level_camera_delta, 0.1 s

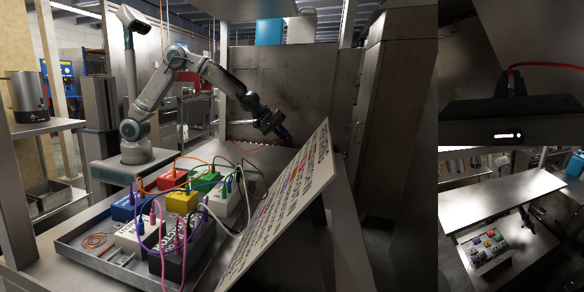R 292 240 961, 73 67 -12, -56 69 46, 10. Base. Camera 356, 0 28 96, 100 -1 0

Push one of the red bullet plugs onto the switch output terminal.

R466493472485488505490 B500500500
